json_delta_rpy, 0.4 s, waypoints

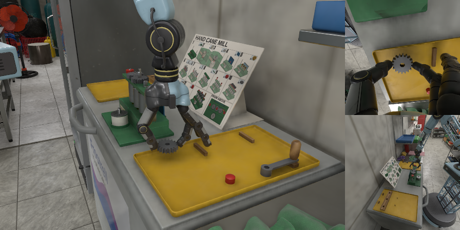R 407 -435 917, 0 0 -100, 85 -52 0, 52, tips 0 -39 175, 30 103 173, 0 36 178, -30 104 172. Base. Camera -67 -924 1286, 65 65 -39, 70 -71 0

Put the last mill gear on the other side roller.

{"arm": {"position": {"x": 7.5, "y": 15.0, "z": 104.3}, "rotation": {"roll": 0.3, "pitch": 0.3, "yaw": 1.0}, "grip": 0.24, "thumb": {"thumb_x": 0.0, "thumb_y": 13.4, "thumb_z": -2.9}, "index": {"index_x": 0.0, "index_y": -7.9, "index_z": 3.2}, "middle": {"middle_x": 0.0, "middle_y": -20.7, "middle_z": -5.1}, "ring": {"ring_x": 0.0, "ring_y": -8.3, "ring_z": 4.2}}}
